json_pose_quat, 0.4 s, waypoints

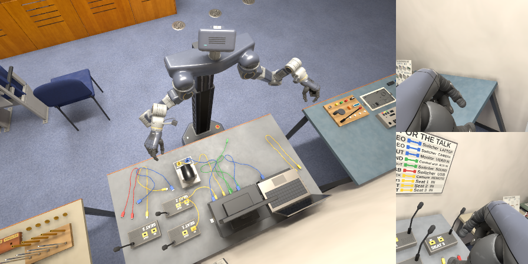R 410 -469 475, 46 -3 -89, 60 -72 34, 20, tips 15 23 124, 15 71 125, 7 43 74, -10 40 66, -21 39 60. L 412 470 475, 47 2 -88, -61 -72 -34, 14, tips 15 -27 124, 15 -67 125, 6 -43 74, -10 -40 66, -22 -39 60. Base. Camera 796 -407 1477, -40 16 -90, 37 93 0
{"right": {"position": [0.410, -0.469, 0.475], "rotation": [0.102, 0.902, 0.359, 0.217], "gripper": 0.020, "thumb": [0.015, 0.023, 0.124], "index": [0.015, 0.071, 0.125], "middle": [0.007, 0.043, 0.074], "ring": [-0.010, 0.040, 0.066], "little": [-0.021, 0.039, 0.060]}, "left": {"position": [0.412, 0.470, 0.475], "rotation": [0.098, -0.900, 0.364, -0.220], "gripper": 0.014, "thumb": [0.015, -0.027, 0.124], "index": [0.015, -0.067, 0.125], "middle": [0.006, -0.043, 0.074], "ring": [-0.010, -0.040, 0.066], "little": [-0.022, -0.039, 0.060]}, "base": [0.000, 0.000, 0.000]}

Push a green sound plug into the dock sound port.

{"right": {"thumb": [0.014, 0.023, 0.124], "middle": [0.006, 0.044, 0.074], "ring": [-0.010, 0.041, 0.066]}, "left": {"position": [0.406, 0.424, 0.449], "rotation": [0.022, -0.810, 0.534, -0.241], "thumb": [0.014, -0.027, 0.125], "middle": [0.007, -0.044, 0.074], "little": [-0.021, -0.040, 0.059]}}
